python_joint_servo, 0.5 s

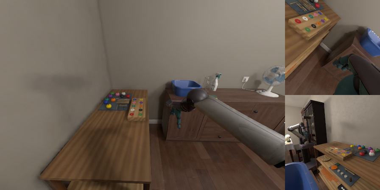R joints 94 41 118 100 -51 66 25, 473 -78 243, 0 0 -100, 100 0 0, 96, tips 15 -12 123, 21 106 124, 4 106 125, -13 107 122, -28 104 102. Torso joints 472. Base. Head -3 26. Camera 33 147 629, 90 -5 -44, -6 -100 0
arm.servo_j([1.649, 0.712, 2.051, 1.744, -0.891, 1.147, 0.440])
arm.gripper.move(0.096)
arm.move_thumb(0.015, -0.012, 0.123)
arm.move_index(0.021, 0.106, 0.124)
arm.move_middle(0.004, 0.106, 0.125)
arm.move_ring(-0.013, 0.107, 0.122)
arm.move_little(-0.028, 0.104, 0.102)
torso.move(0.472)
base.move(0.000, 0.000, 0.000)
head.move(-0.059, 0.453)

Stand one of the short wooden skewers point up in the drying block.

base.move(0.015, -0.017, 0.027)
